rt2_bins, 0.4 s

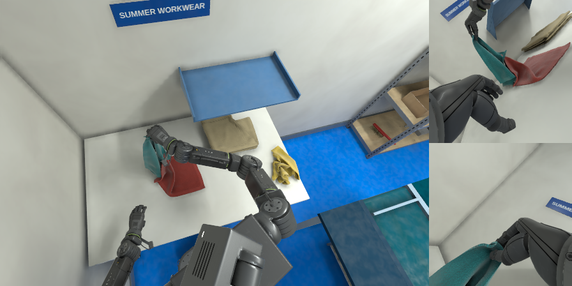R 669 -48 325, 70 22 -68, 65 20 74, 1, tips 14 25 106, 18 39 105, 6 39 105, -11 38 102, -23 47 92. L 436 157 93, 35 -24 -91, -74 53 -42, 53, tips 13 -7 104, 17 -72 105, 3 -72 105, -10 -73 102, -23 -74 92. Base. Camera 119 49 1214, 35 -32 -88, -59 -80 6

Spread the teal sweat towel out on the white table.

0 99 141 162 132 116 141 255 128 128 128 128 128 128 128 128 128 128 128 128 128 128 128 128 128 128 128 128 128 87 128 128 128 128 128 128 128 128 128 128 128 128 128 128 128 128 128 128
